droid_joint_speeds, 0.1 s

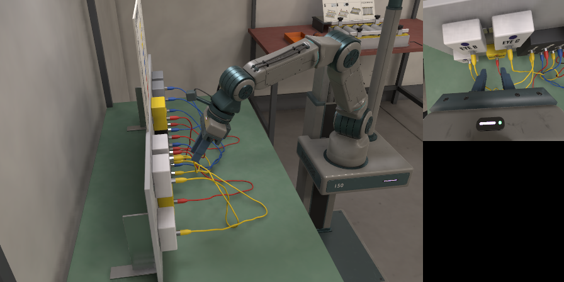R joints 45 29 -22 71 -4 55 31, 344 -595 268, -1 -49 -87, -100 3 0, 32. Torso joints 414. Base. Camera 1194 -644 821, -85 9 -52, 12 99 -2

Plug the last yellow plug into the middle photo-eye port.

[-0.04, -0.60, -0.10, 0.88, -0.06, -0.10, 0.01, 0.35, 0.000, 0.000, 0.000, 0.00]
